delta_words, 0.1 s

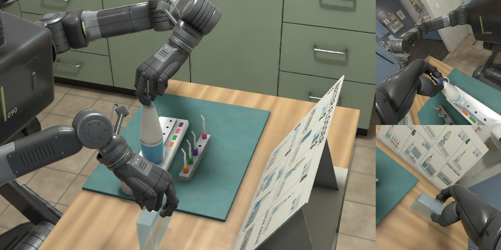R -100 846 861, 0 100 0, 96 0 -28, 28, tips 16 24 124, 24 67 126, 6 67 125, -10 43 56, -22 42 51. L -118 744 1116, -20 98 1, 72 14 68, 3, tips 15 -38 124, 24 -56 125, 5 -57 125, -10 -43 56, -22 -42 51. Base. Camera 954, -2 60 80, 100 4 0

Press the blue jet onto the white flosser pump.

R right 0 close 15t502515496i498492498m500493497r500499500l500500500 L down 8 tipaway 0 close 3t501479492i497511495m501512494r500500500l501501501 B500500500
